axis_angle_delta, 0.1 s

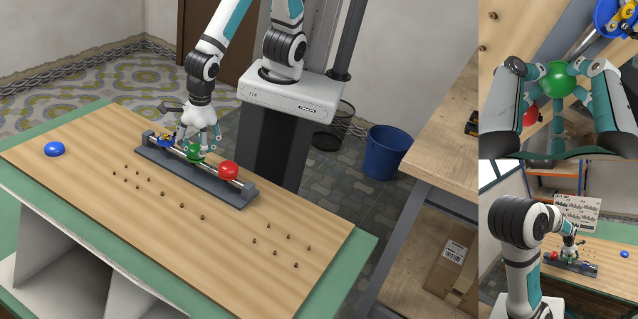R 453 -118 103, 0 0 -100, -87 50 0, 48, tips 0 -32 146, 30 -10 146, 18 26 146, -20 26 147, -31 -10 146. Base. Camera 1396 268 812, -78 -21 -58, -34 93 12

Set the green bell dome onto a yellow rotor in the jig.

position: 0.0 0.0 -0.2; rotation: 0.00 0.00 -1.00 9.3; gripper: 3.3; thumb: 0.0 1.3 -0.5; index: -1.8 0.6 -0.8; middle: -1.0 -1.5 -0.8; ring: 1.0 -1.6 -0.8; little: 1.7 0.7 -0.8
base: 0.0 0.0 0.0
